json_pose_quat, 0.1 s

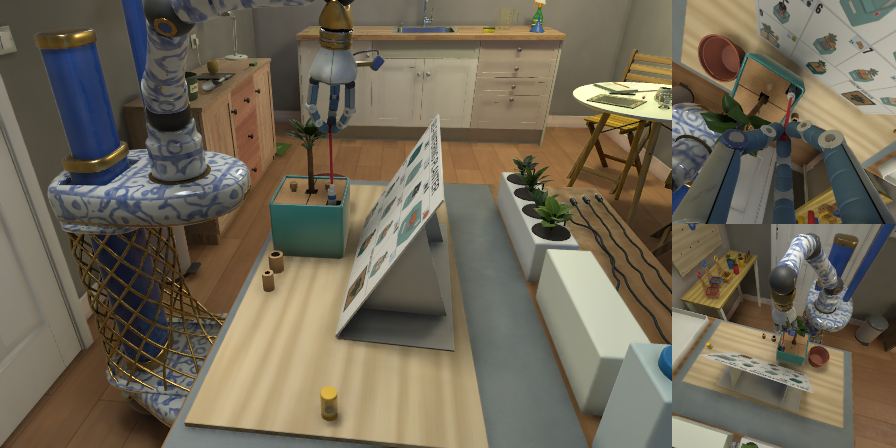R 497 -208 308, -9 8 -99, 0 -100 -8, 5, tips 0 -9 146, 9 5 147, -10 5 147. Base. Camera 623 -1108 583, -11 87 -48, 99 12 -2
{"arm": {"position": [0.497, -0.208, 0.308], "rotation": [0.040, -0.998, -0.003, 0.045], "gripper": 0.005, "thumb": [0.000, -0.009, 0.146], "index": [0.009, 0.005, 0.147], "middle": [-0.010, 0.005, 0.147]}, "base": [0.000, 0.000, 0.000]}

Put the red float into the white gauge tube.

{"arm": {"position": [0.497, -0.209, 0.282], "rotation": [0.040, -0.998, -0.002, 0.044], "gripper": 0.000, "thumb": [0.000, -0.002, 0.142], "index": [-0.003, 0.000, 0.140], "middle": [0.001, -0.001, 0.140]}}
